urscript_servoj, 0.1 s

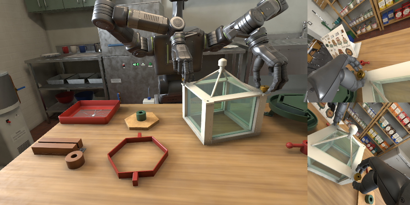R joints 134 26 -105 123 -102 75 -84, 438 -35 189, 0 0 -100, 100 6 0, 31, tips 15 24 124, 23 70 125, 6 70 126, -10 40 64, -22 40 58. L joints 135 31 -124 92 82 -70 86, 613 195 189, 0 -1 -100, -90 -43 1, 31, tips 15 -24 124, 24 -70 125, 6 -70 126, -10 -41 63, -21 -39 59. Torso joints 178. Base. Camera 1163 -196 399, -92 3 -39, 6 100 -7
servoj([2.3412, 0.4584, -1.8410, 2.1509, -1.7717, 1.3177, -1.4735]) # right
rq_move(173) # right
set_thumb([0.015, 0.024, 0.124]) # right
set_index([0.023, 0.070, 0.125]) # right
set_middle([0.006, 0.070, 0.126]) # right
set_ring([-0.010, 0.040, 0.064]) # right
set_little([-0.022, 0.040, 0.058]) # right
servoj([2.3500, 0.5391, -2.1587, 1.6106, 1.4288, -1.2169, 1.4958]) # left
rq_move(173) # left
set_thumb([0.015, -0.024, 0.124]) # left
set_index([0.024, -0.070, 0.125]) # left
set_middle([0.006, -0.070, 0.126]) # left
set_ring([-0.010, -0.041, 0.063]) # left
set_little([-0.021, -0.039, 0.059]) # left
set_torso([0.178])
set_base([0.000, 0.000, 0.0000])

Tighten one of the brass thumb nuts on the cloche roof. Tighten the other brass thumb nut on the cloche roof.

servoj([2.2822, 0.5947, -1.8112, 2.1621, -1.7674, 1.1089, -1.9239]) # right
set_thumb([0.016, 0.024, 0.124]) # right
set_middle([0.006, 0.071, 0.125]) # right
set_ring([-0.010, 0.040, 0.065]) # right
servoj([2.3283, 0.3733, -2.1870, 1.4543, 1.5415, -1.4664, 1.8582]) # left
rq_move(174) # left
set_thumb([0.015, -0.025, 0.124]) # left
set_ring([-0.010, -0.041, 0.065]) # left
